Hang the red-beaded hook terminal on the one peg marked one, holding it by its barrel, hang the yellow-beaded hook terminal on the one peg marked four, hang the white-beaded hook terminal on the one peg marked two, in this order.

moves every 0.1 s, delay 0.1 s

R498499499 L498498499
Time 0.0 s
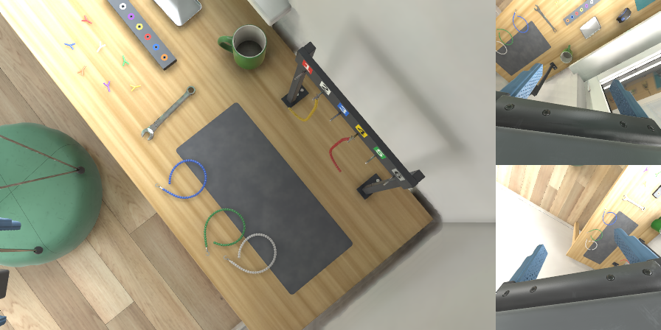C583 R422668234500600500511500599110e385632116 L469656368500600500511500599110e360596433

R501500500501502500500
R506503502503504501491
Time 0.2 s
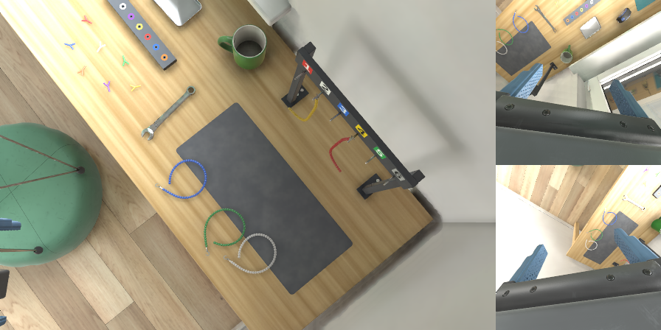C583 R422668234500600500511500599110e385632116 L469656368500600500511500599110e359596433

R515507506506509502500
R524512511509515502482
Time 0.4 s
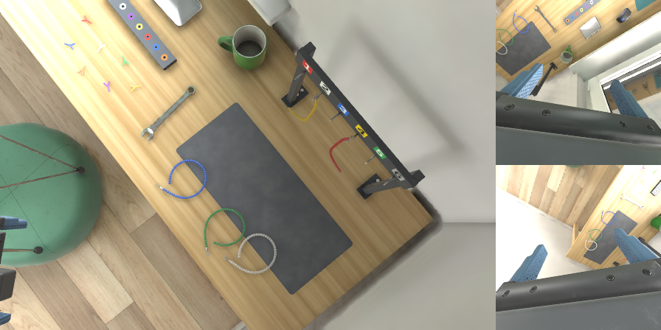C583 R424669235499600503515497599109e385633116 L469656368500600500511500599110e359596433

R533516515512520503500e513517504
R540519518514523504491e514519504
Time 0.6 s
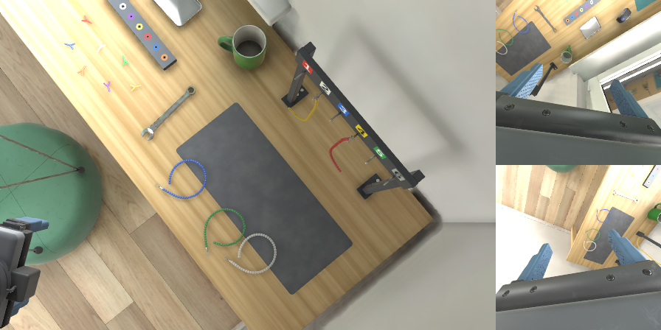C583 R431672239498599510528491595092e387636116 L469656368500600500511500599110e360596433

R543521519515525504500e515523504
R544520519516526503491e514525504
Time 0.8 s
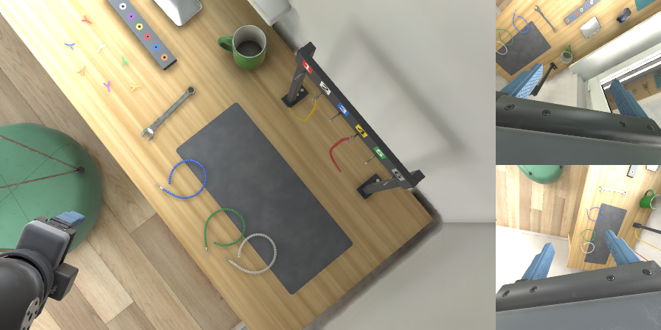C583 R440677243497598522546482587083e390639117 L469656368500600500511500599110e360595433

R544519519516526503500e514524505
R545520518516526504491e514524505
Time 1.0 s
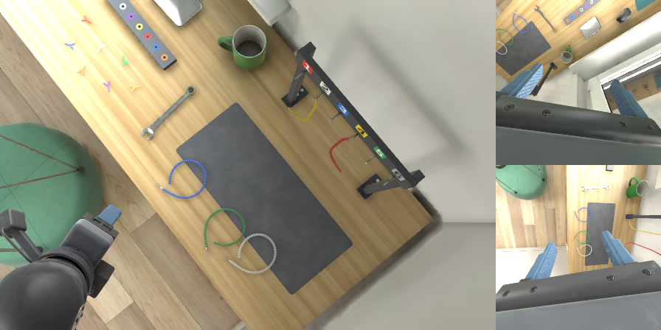C583 R450682247499594533562474574074e392644117 L469656368500600500511500599110e359596433

R546521519516526504500e515524507 L498498499
R546519518516526503491e515522509
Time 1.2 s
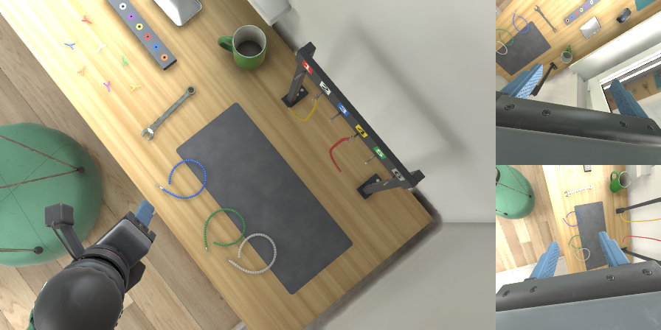C583 R460686251503590543576470557065e395649118 L469656368500600500511500599110e359596433

R548519519516527503500
R547519518516526503491
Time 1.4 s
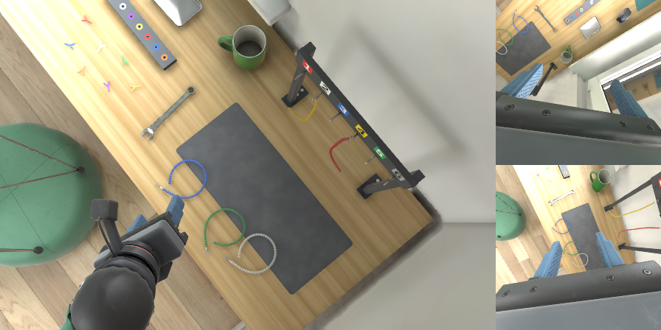C583 R471691256510585552586467537056e397653120 L469656368500600500511500599110e359596433

R547520517517526504500
R548519517517526504491e517517515
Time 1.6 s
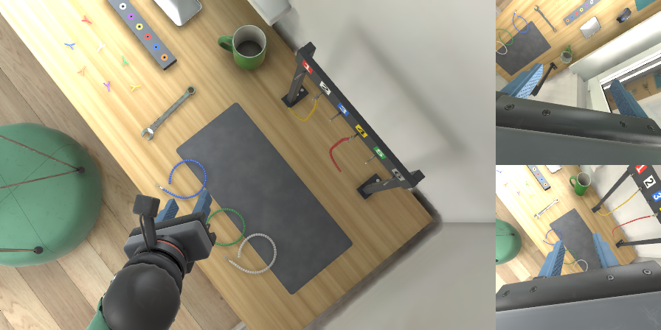C583 R481695260518579559593466516047e400657122 L469656368500600500511500599110e359596433

R549519517516527503500e518515517
R548518517516527503491e520512521
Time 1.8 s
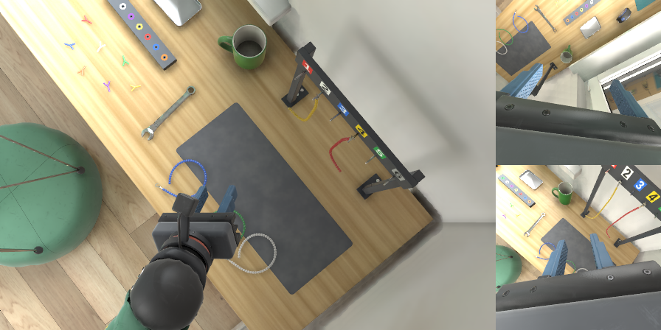C583 R492700264527572564595469494038e403660124 L469656368500600500511500599110e359596433

R548520516516527504500e521513523
R548518515516527503492
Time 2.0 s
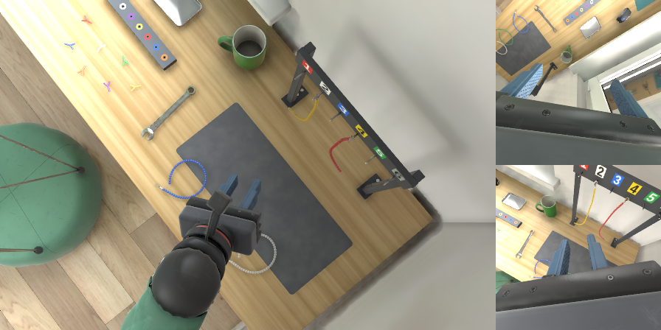C583 R503705268538566565592474472029e407662128 L469656368500600500511500599110e359595433

R547519514516527503500
R547519514516526504494
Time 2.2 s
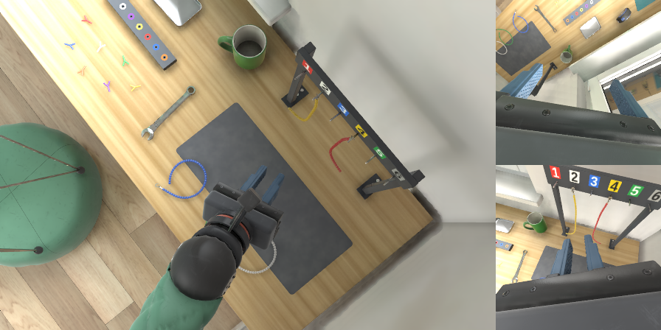C583 R514709271549559564585482451021e411664132 L469656368500600500511500599110e359595433

R543518514514523503500
R540518514511519502500
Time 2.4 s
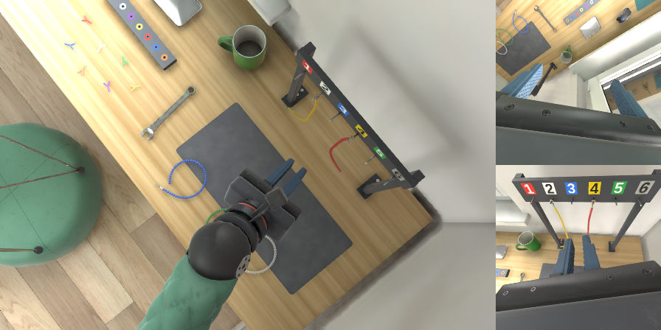C583 R524714274558555560576491435015e415668138 L469656368500600500511500599110e359595433

R532517513508514501500e520533532 Le510499494
R524514512505509500500
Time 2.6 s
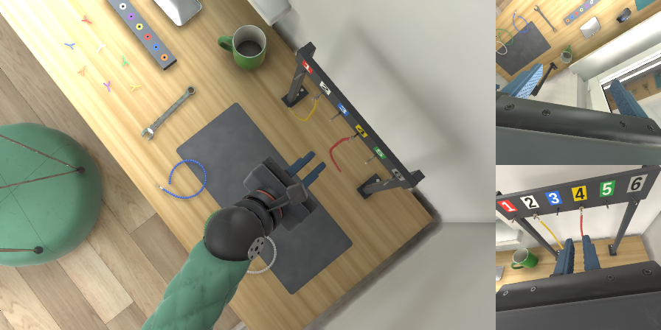C583 R533718278564552556567498426015e420676144 L470656368500600500511500599110e359595433

R515508509
R508504506501502500500
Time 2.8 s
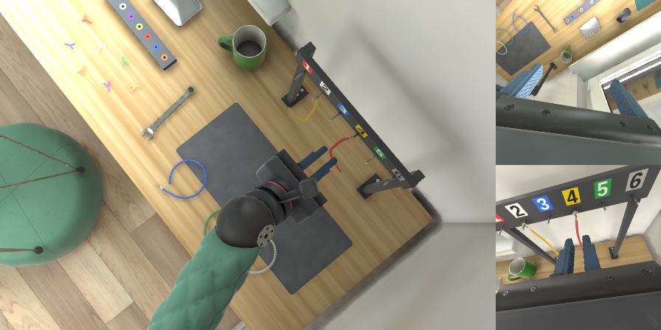C583 R538721280567550555563500422015e422681149 L470656368500600500511500599110e359595433

R503501502
L498498498
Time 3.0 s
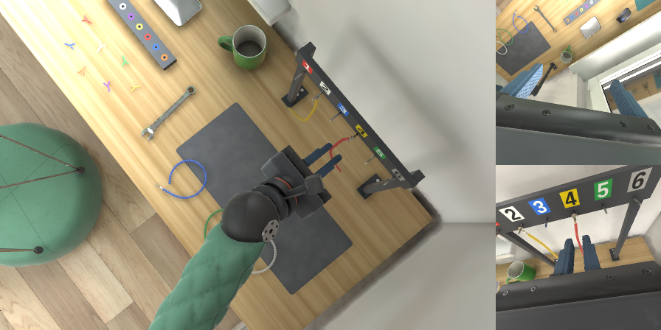C583 R539722281567550554562500422015e424683151 L469656368500600500511500599110e359595433

hold
hold
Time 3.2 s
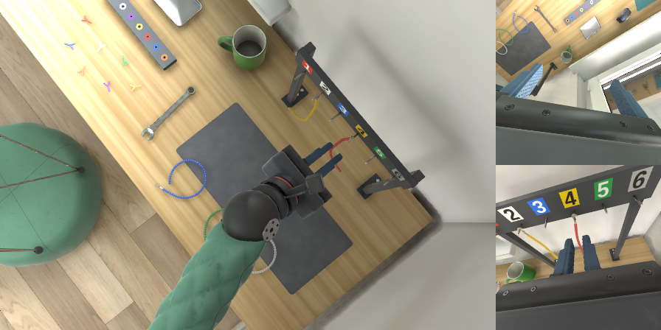C583 R539722281568550554562500422015e424683152 L469656368500600500511500599110e359595433

hold
R498499500
R499499500
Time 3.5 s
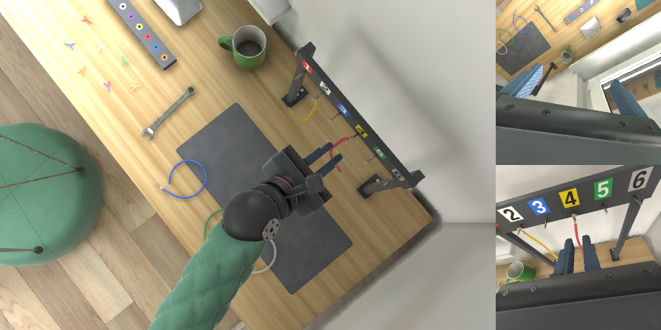C583 R539722282568550554562500422015e424683152 L469656368500600500511500599110e359595433

R502498502
R505497504
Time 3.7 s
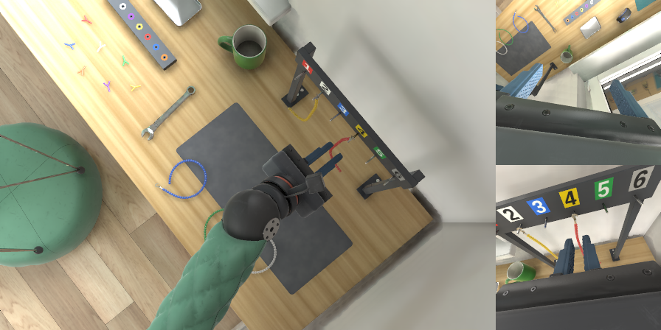C583 R540723282568550554562500422015e424683152 L469656368500600500511500599110e359595433

R508498506
R511498507
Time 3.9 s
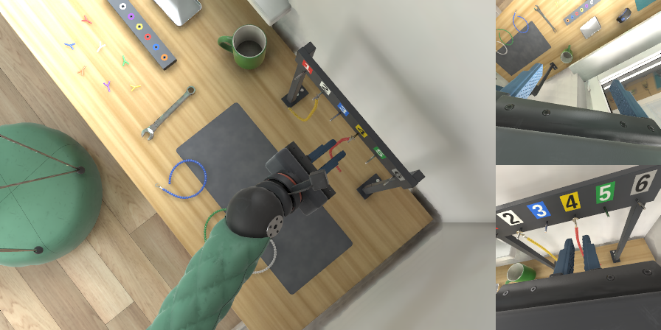C583 R541722283568550554562500422015e425683153 L469656368500600500511500599110e359595433

R509498507
R506498505e508499517
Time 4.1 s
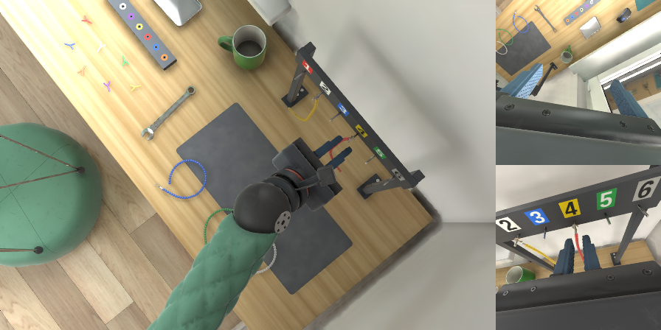C583 R544722285568550554562500422015e426683156 L469656368500600500511500599110e359595433

R504499503e507498515
R502498501
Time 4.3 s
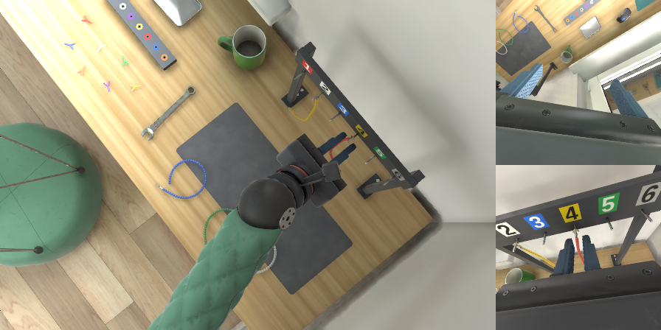C583 R546722286568550554562500422015e427682158 L470656368500600500511500599110e359595433

hold
hold
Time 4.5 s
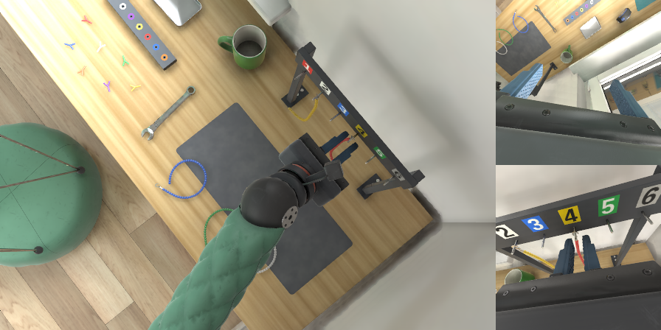C583 R546722286568550554562500422015e428682159 L469656368500600500511500599110e359595433

hold
hold
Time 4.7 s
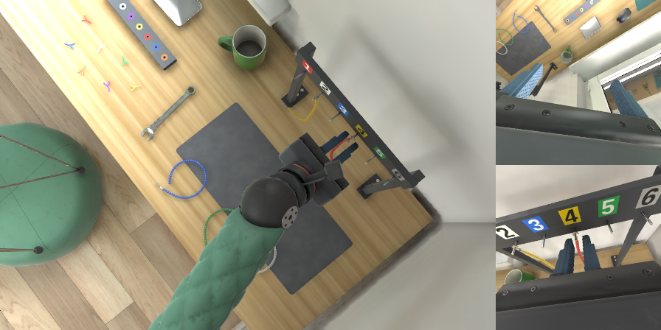C583 R546722286568550554562500422015e428682159 L469656368500600500511500599110e359595433

hold
hold
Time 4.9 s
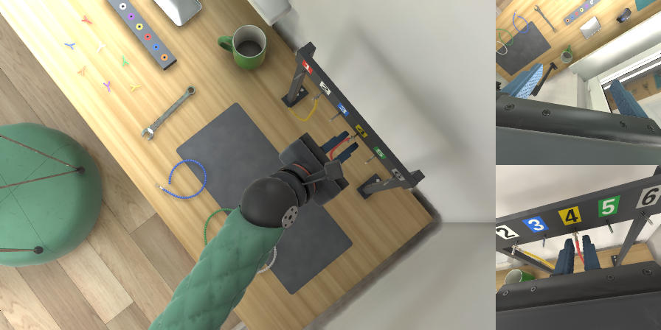C583 R546722287568550554562500422015e428682159 L469656368500600500511500599110e359595433

R497497499
hold
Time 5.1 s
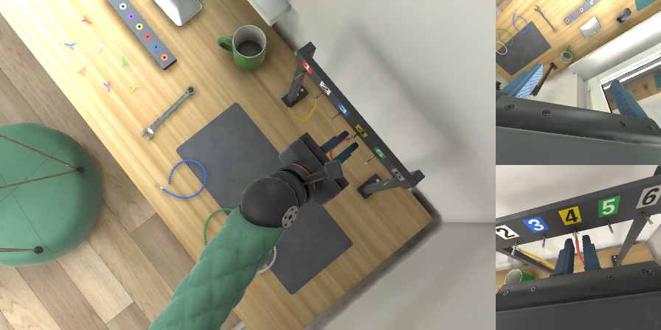C583 R546722287568550554562500422015e428682159 L469656368500600500511500599110e359595433

hold
hold
